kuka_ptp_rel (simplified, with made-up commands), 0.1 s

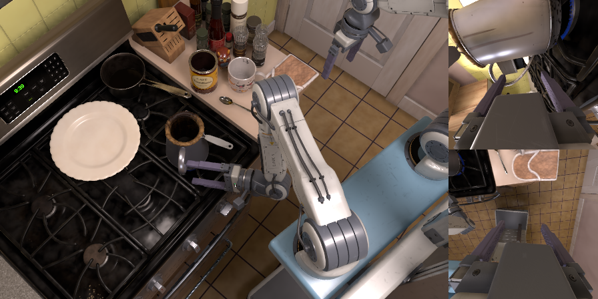R joints -4 4 121 0 55 4, 596 -160 365, 0 0 -100, 0 -100 0, 80. L joints -20 80 130 58 -96 -75, 666 264 130, 76 62 -18, -25 3 -97, 78. Torso joints 919. Camera 276 489 1246, 32 -28 -91, -62 -79 2

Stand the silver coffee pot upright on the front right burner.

L: PTP_REL {A1 -3.46, A2 -0.31, A3 1.74, A4 2.99, A5 1.16, A6 2.11}
L: GRIP(80.0)
